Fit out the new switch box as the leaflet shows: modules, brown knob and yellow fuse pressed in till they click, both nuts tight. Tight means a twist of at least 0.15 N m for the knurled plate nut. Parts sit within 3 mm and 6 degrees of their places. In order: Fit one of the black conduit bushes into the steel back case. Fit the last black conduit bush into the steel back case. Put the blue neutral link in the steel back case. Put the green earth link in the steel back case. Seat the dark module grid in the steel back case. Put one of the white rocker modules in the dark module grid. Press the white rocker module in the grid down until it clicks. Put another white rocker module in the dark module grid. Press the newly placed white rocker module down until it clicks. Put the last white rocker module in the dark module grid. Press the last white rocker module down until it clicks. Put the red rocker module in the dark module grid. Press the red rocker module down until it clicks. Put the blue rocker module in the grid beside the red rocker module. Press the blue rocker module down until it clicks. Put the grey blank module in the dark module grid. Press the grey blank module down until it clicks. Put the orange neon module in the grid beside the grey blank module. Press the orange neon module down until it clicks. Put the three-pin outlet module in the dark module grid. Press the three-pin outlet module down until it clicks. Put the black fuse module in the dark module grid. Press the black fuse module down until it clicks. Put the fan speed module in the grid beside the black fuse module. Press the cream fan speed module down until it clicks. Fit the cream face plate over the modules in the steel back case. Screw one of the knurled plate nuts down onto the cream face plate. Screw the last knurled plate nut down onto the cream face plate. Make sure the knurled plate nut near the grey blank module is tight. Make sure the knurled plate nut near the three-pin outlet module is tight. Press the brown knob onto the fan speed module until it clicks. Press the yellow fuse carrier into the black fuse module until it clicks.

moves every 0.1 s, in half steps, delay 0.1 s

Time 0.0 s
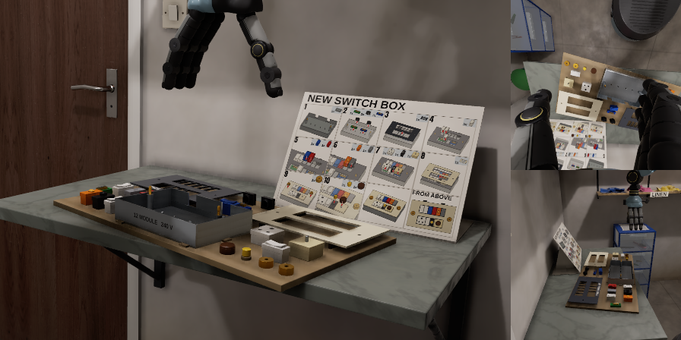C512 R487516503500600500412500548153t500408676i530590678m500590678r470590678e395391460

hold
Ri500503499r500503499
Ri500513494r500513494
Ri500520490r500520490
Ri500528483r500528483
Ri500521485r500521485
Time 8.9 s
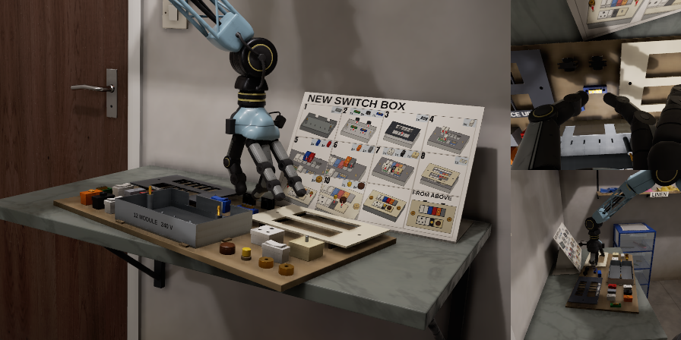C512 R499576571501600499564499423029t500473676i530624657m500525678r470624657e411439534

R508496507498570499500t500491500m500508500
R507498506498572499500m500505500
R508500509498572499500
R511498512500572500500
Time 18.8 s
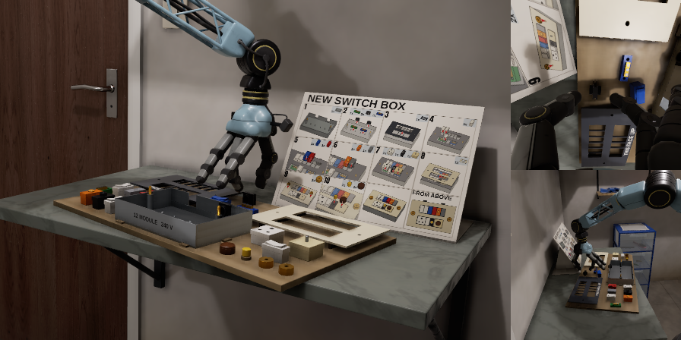C512 R499577590497600496434496425050t500462676i530624657m500535678r470624657e403459552

R500514500t500506500m500495500
R500524500t500509500m500492500
R501528498t500511500m500490500
R500524500502502501500t500512500m500489500
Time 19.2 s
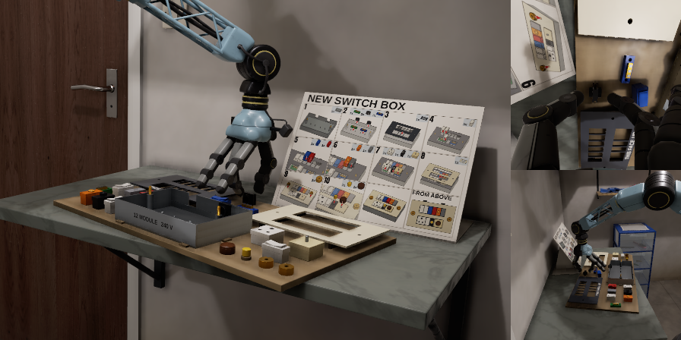C512 R499581590497600496434495425038t500468676i530624657m500530678r470624657e404460553

R500516500t500512500m500489500
R500508500500500500500t500504499i500499501m500495499r500499501
Rt500507497i500494505m500489496r500495504
R500502500t500510495i500493506m500483493r500493506
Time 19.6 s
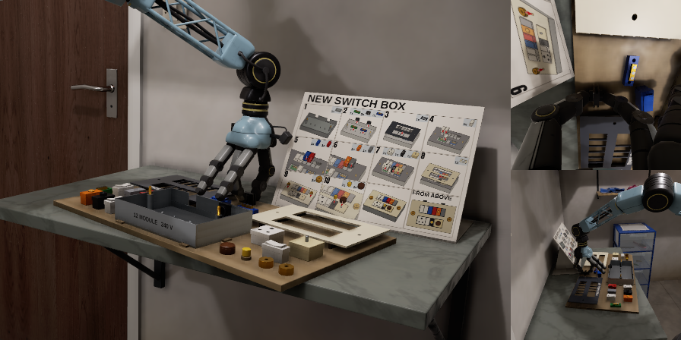C512 R499584590497600497434496425021t500477676i530624658m500521678r470624657e405462553

Rt500511496i500492506r500492506
Rt500511497i500492506r500492506
Ri500492506m500487495r500492506
R499496498t500509497i500492505r500492505
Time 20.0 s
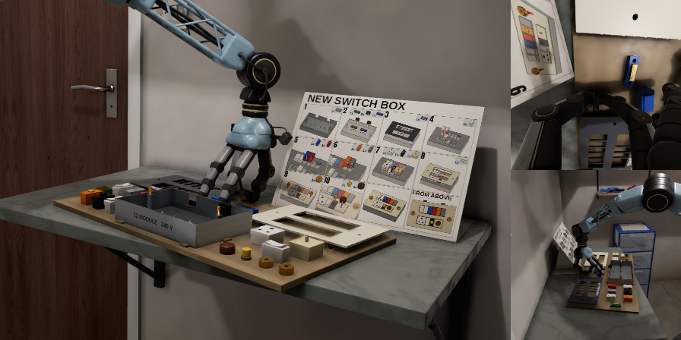C512 R499584590497600497434496425013t500480675i530614665m500516676r470615665e405463553

R497490497i500492505r500492505
R492480493i500492505r500492505
R476466481i500492505r500492505
R458452465i500492504r500492504
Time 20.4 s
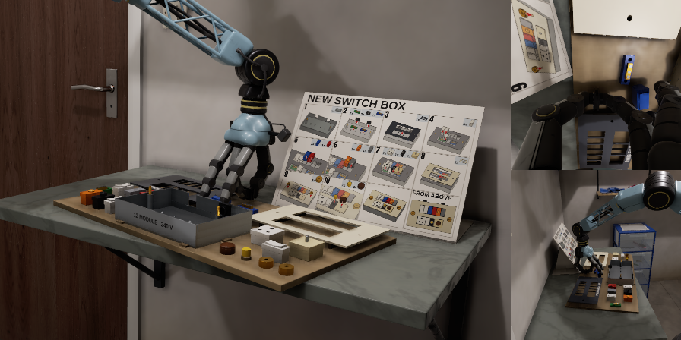C512 R497581589497600497434496425013t500481675i530604672m500516676r470605671e404460553

R437450446r500492504
R420458433
R412470424i500496501r500496502
R411480426
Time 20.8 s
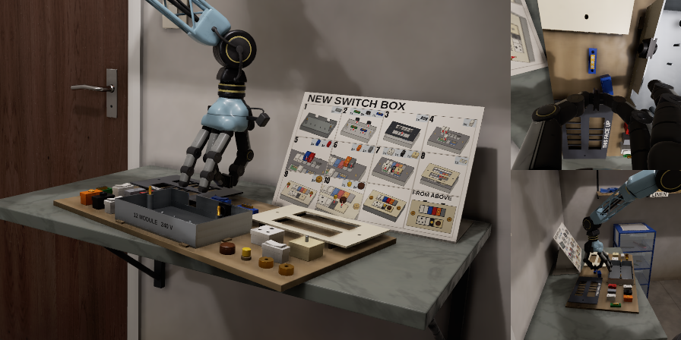C512 R483572577498600498434497425013t500481675i530597675m500516676r470596675e393443550

R426490439
R445500455
R469508472
R485510487
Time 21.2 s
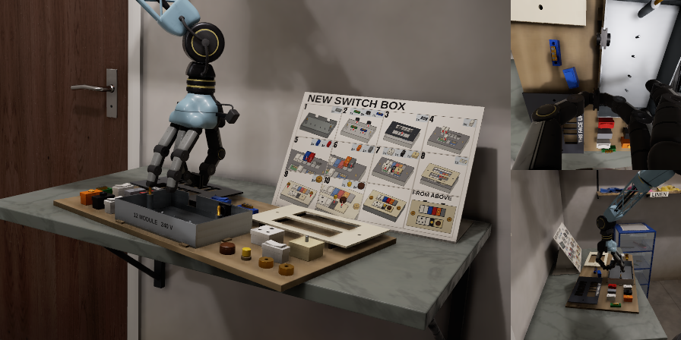C512 R469571565498600498434497425013t500481675i530594676m500516676r470595676e384429545

R495510496498500501500
R500508500
hold
hold
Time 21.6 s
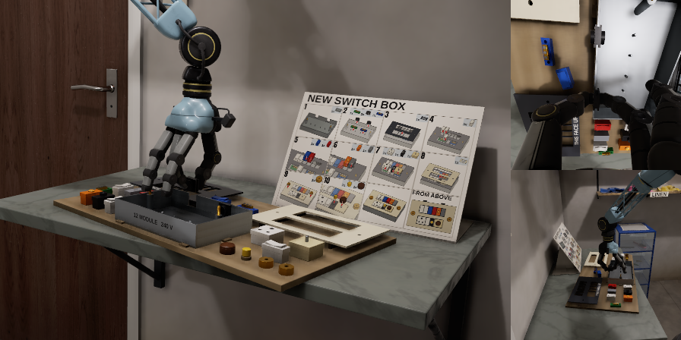C512 R469573564497600497434496425013t500481675i530594676m500516676r470595676e383429546

hold
hold
R500502500499500498500
R500504500497500495500
R499506502495500494500
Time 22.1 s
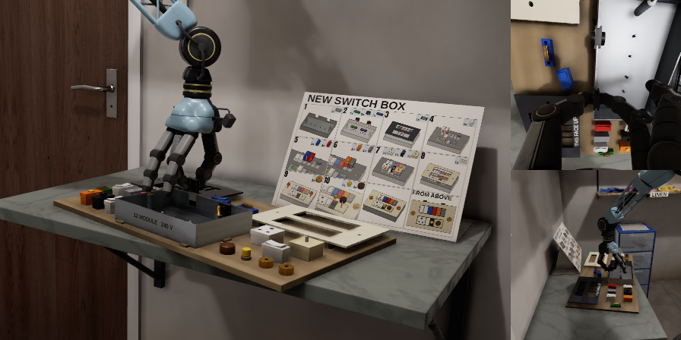C512 R469573564498600496434496425013t500481675i530594676m500516676r470595676e383429546

R501510502
R499512502
R501512498
R500510500
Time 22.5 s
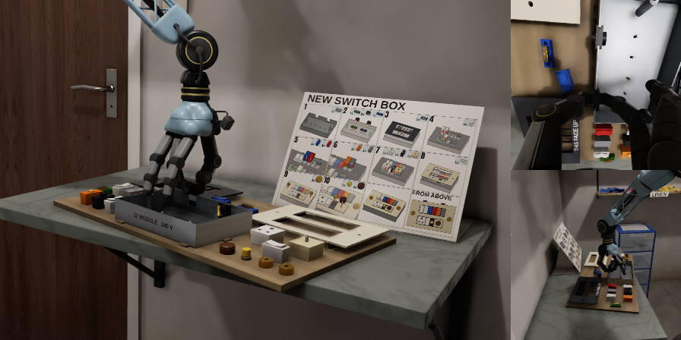C512 R469575564500600494434496425013t500481675i530594676m500516676r470595676e382431548

R500512500
R500512500
R500510500
R500510500
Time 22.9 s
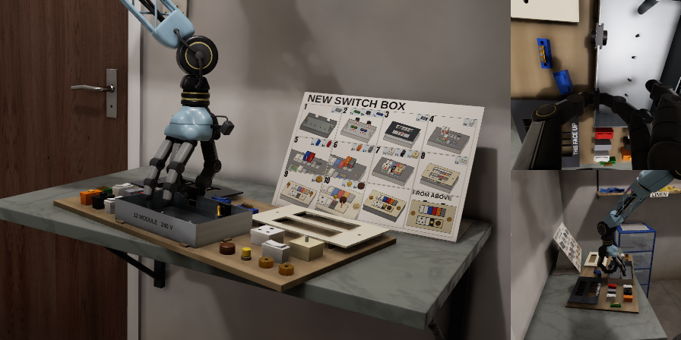C512 R469577564500600494434496425013t500481675i530594676m500516676r470595676e383432549

R500510500
R500512500
R500512500
R498510499
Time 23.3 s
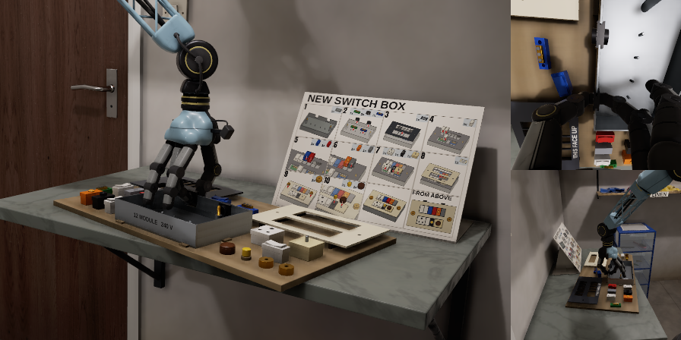C512 R469580564500600494434496425013t500481675i530594676m500516676r470595676e384434549

R498508499
R500506500
R500504500
hold
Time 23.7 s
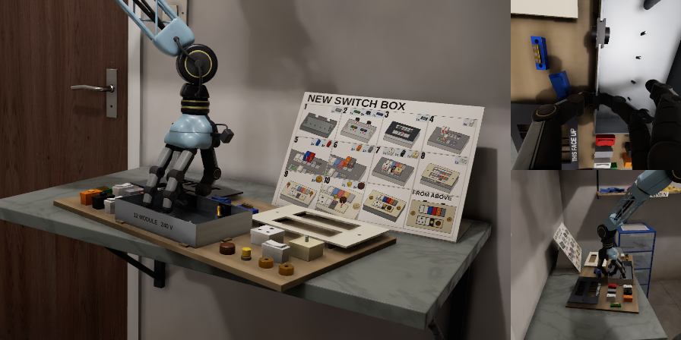C512 R469581564500600494434496425013t500481675i530594676m500516676r470595676e384435550

hold
Rt500507498m500490497
Rt500502499m500497499
Rt500499500m500501500
hold
Rt500499500m500501500
R500498500t500499500m500501500
R500492500t500496500i500504498m500503500r500504498
R500486500t500491500i500512494m500509500r500512494
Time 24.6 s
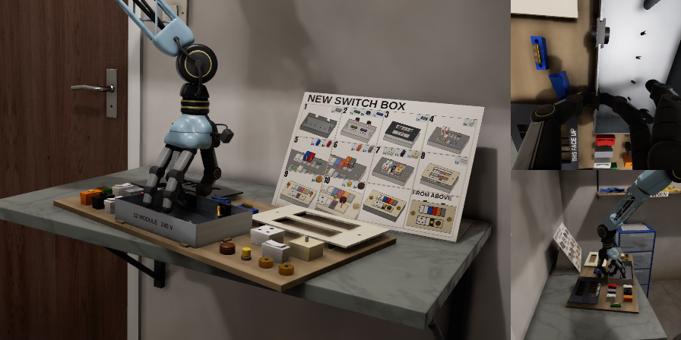C512 R469581564500600494434496425016t500479675i530594676m500518677r470595676e384435550

R500482500t500488500i500516491m500513501r500520489
R502480499t500487500i500520488m500514501r500519488
R515470500t500488501m500513501r500515489
R530462503502500499500t500488501i500510493m500511501r500510492
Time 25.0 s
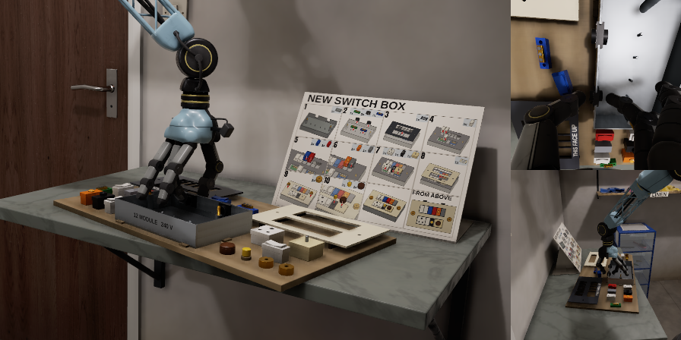C512 R469578564500600494434496425039t500468675i530610667m500530677r470613666e383433549

R555466506504500499500i500508494r500507494
R577478506504500499500i500507495
R586500504506500502500m500502500r500502498
R582520505506500500500
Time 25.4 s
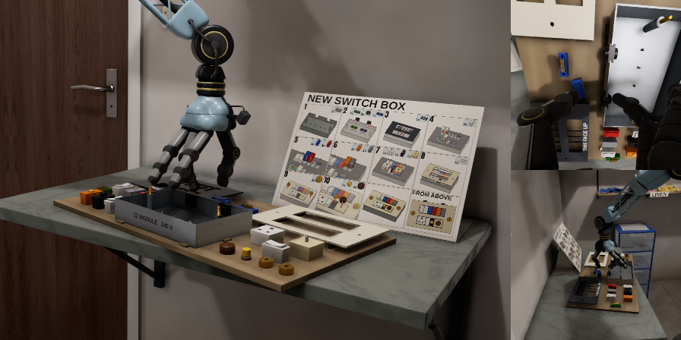C512 R479571565501600496434498425060t500457676i530623658m500540678r470623658e388433547

R563532504r500501499
R543536504504500499500
R522528504
R511520499
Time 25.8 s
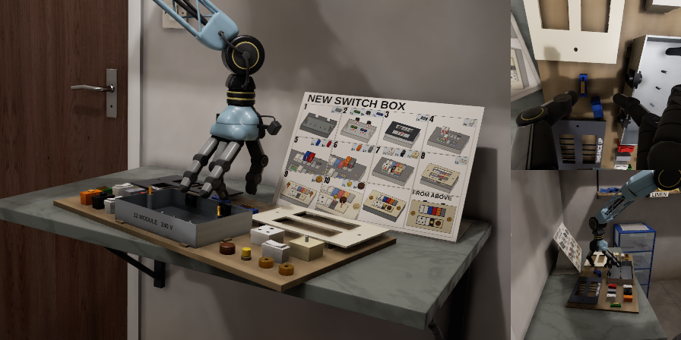C512 R493577566500600499434499425062t500457676i530625657m500541678r470624657e399442546

R502510501
R500506500
R500502500
hold
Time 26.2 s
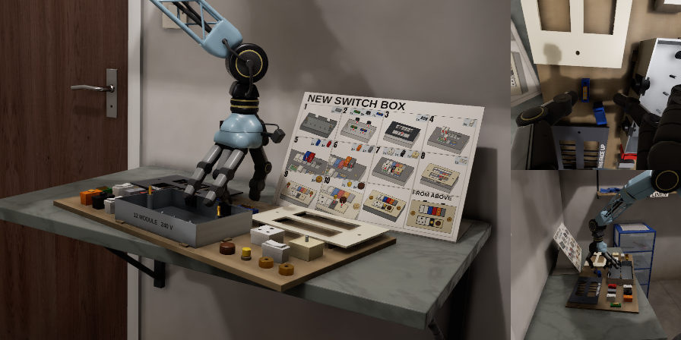C512 R495580566500600500434500425062t500457676i530625657m500541678r470625657e401444546

hold
hold
R500506500
R500512500
R500520500
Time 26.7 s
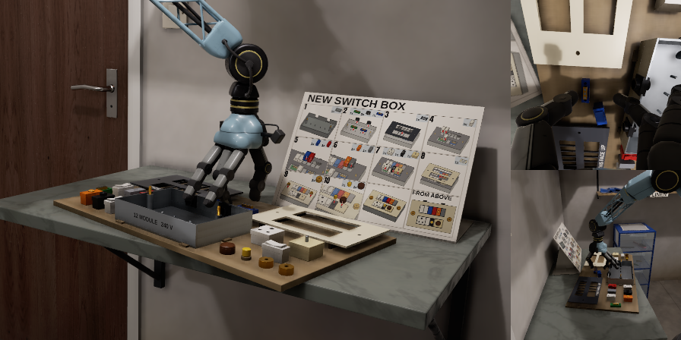C512 R495580566500600500434500425062t500457676i530625657m500542678r470625657e401444546

R500522500
R500520500
R500514500
hold
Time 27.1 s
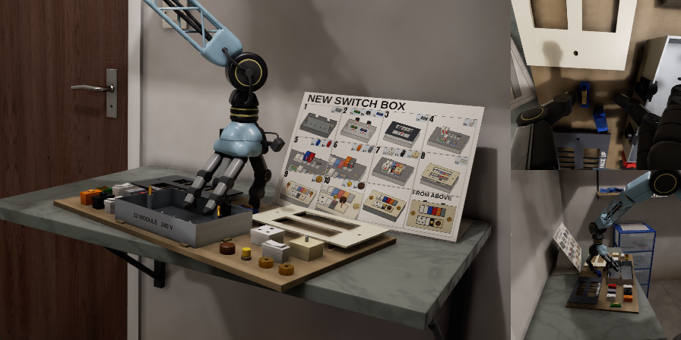C512 R495584567500600500434500425062t500457676i530625657m500542678r470625657e402447546

hold
hold
R500500500498498499500t500504500m500496500
Rt500507500m500493500
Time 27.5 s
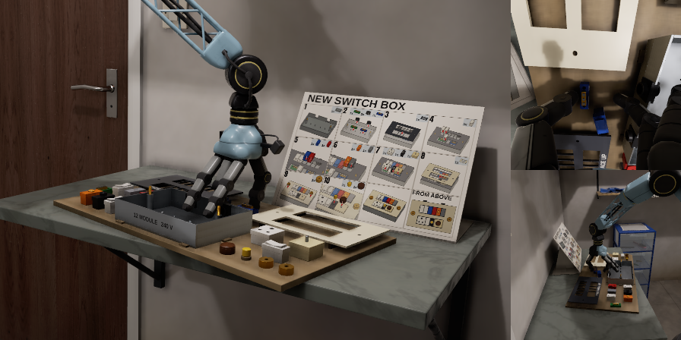C512 R495585567500600500434500425062t500457676i530625657m500541678r470625657e403447547

Rt500510500m500490500
Rt500512500m500489500
Rt500513500m500488500
Rt500513500m500488500
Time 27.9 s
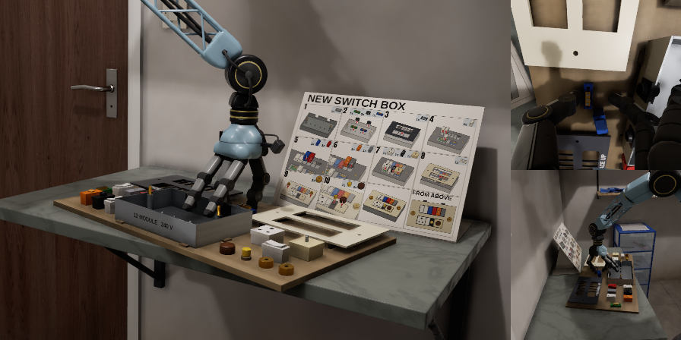C512 R495585567500600499435500424040t500467676i530625657m500530678r470625657e402448547

Rt500513500m500488500
Rt500513500m500489500
Rt500504499m500496499r500500501
Rt500507497i500497502m500490496r500496503
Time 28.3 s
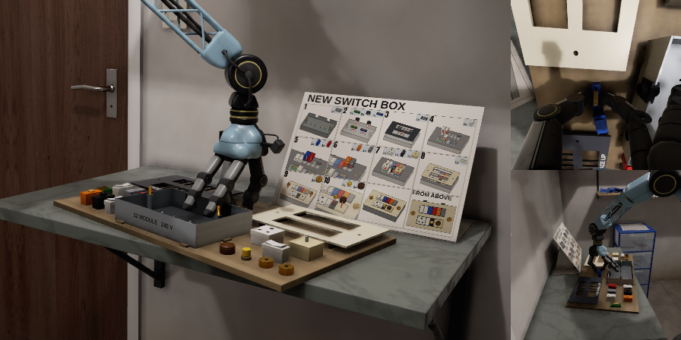C512 R495585567501600499435500424014t500481677i530625657m500517679r470625657e402448547

Rt500509496i500493506m500485494r500493506
Rt500510496i500493506r500493506
Ri500492506r500492506
Ri500492506r500492506
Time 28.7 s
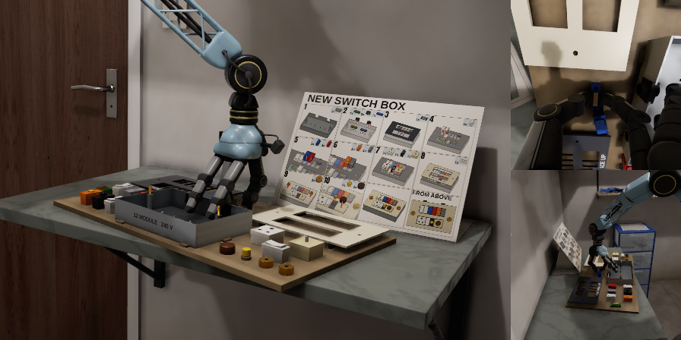C512 R495585567500600499435500424011t500481676i530618663m500516677r470618662e402448547

Ri500492506r500492506
Ri500492505r500492505
Ri500492505r500492505
Ri500493504r500492505
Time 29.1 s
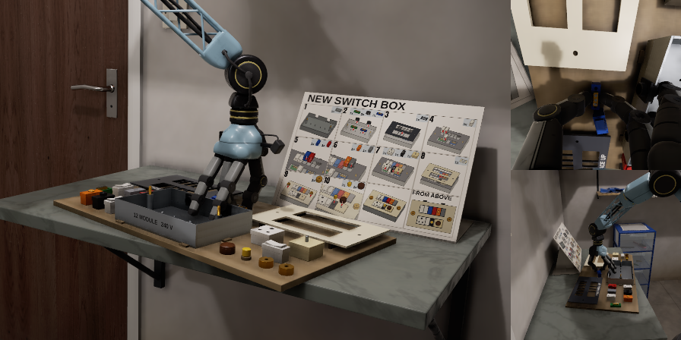C512 R495585567500600499435500424011t500482675i530609669m500516677r470608669e402448547

Ri500492505r500492505
Rr500492504
hold
hold
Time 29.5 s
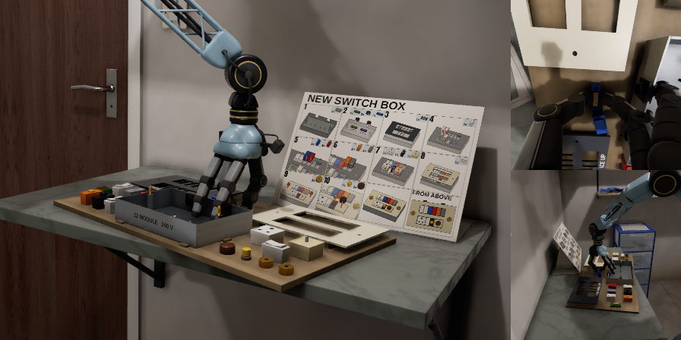C512 R494585566500600499434499425011t500482675i530606671m500516677r470598675e402448547

Ri500495503r500497501
R499496502
R499488502
R497468495
R490444485
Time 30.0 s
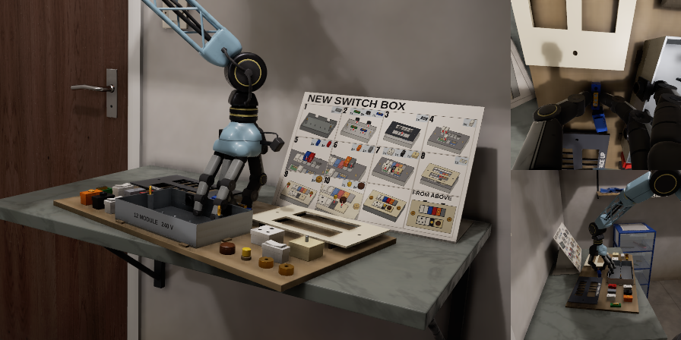C512 R494583566500600499434500424011t500482675i530603673m500516677r470595676e402447547

R478426469
R465424450
R456440431
R446466415
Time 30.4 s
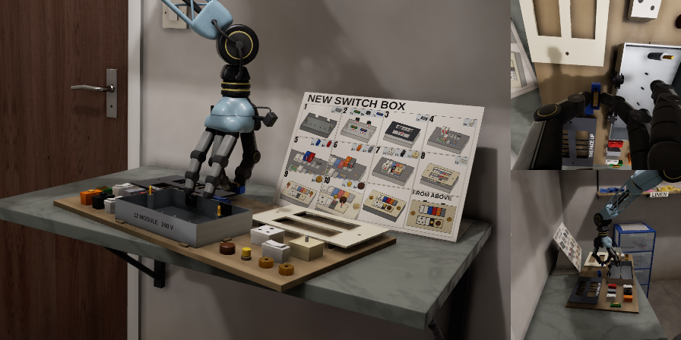C512 R489569558501600500435500424011t500482675i530601674m500516677r470595676e396435542

R442496412499502502500
R445526417
R454544430
R467550449
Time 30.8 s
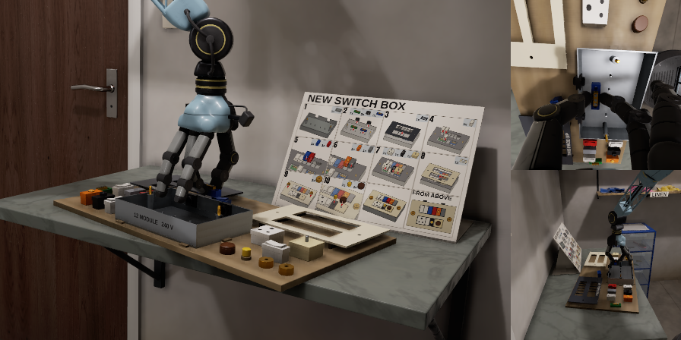C512 R478570541501600500434501425011t500482675i530601674m500516677r470595676e392423535

R480542467
R490530485
R495518494
R499510498500500500500
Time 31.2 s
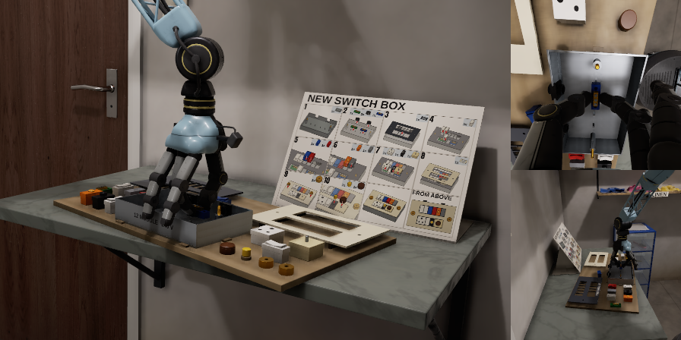C512 R474578535500600500434500425011t500482675i530601674m500516677r470595676e395423534

hold
hold
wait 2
R500502500
R501506502
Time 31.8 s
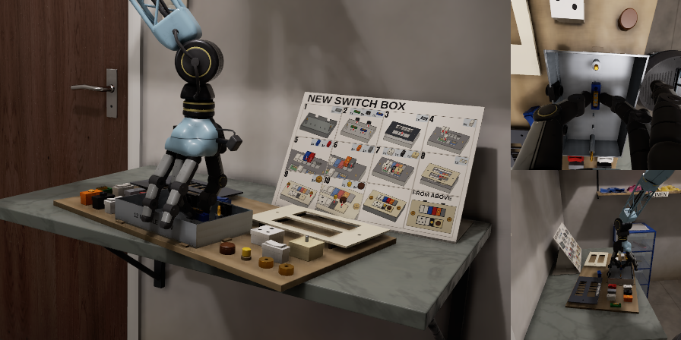C512 R474579535500600500434500425011t500482675i530601674m500516678r470595676e395424534

R501508502498502499500
R501510502
R499510502501502498500
R500512500
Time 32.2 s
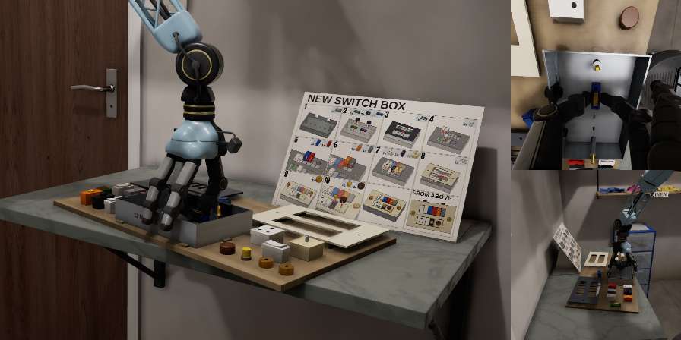C512 R474581535500600499433499425011t500482675i530601674m500516678r470595676e395425535

R501510498
R500512500
R500510500
R500510500
